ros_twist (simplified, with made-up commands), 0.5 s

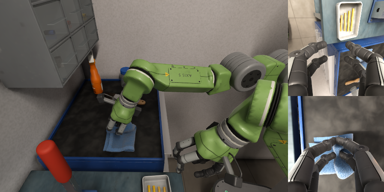R 762 62 61, 44 -1 -90, 17 -98 9, 0, tips 18 -4 147, 18 6 148, -18 13 148, -18 -7 146. L 499 171 95, 41 0 -91, 90 19 40, 38, tips 18 27 147, 18 -27 147, -18 -27 146, -18 27 147. Camera 561 414 502, 18 -77 -61, -98 -22 -1

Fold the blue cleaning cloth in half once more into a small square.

right_twist: {linear: {x: -0.002, y: 0.015, z: -0.013}, angular: {x: -0.01, y: 0.00, z: 0.00}}
right_gripper: {position: 0.000}
right_thumb: {thumb_x: 0.000, thumb_y: 0.000, thumb_z: 0.000}
right_index: {index_x: 0.000, index_y: 0.000, index_z: 0.000}
right_middle: {middle_x: 0.000, middle_y: 0.000, middle_z: 0.000}
right_ring: {ring_x: 0.000, ring_y: 0.000, ring_z: 0.000}
left_twist: {linear: {x: 0.000, y: 0.001, z: 0.000}, angular: {x: 0.00, y: 0.00, z: 0.00}}
left_gripper: {position: 0.038}
left_thumb: {thumb_x: 0.000, thumb_y: 0.000, thumb_z: 0.000}
left_index: {index_x: 0.000, index_y: 0.000, index_z: 0.000}
left_middle: {middle_x: 0.000, middle_y: 0.000, middle_z: 0.000}
left_ring: {ring_x: 0.000, ring_y: 0.000, ring_z: 0.000}
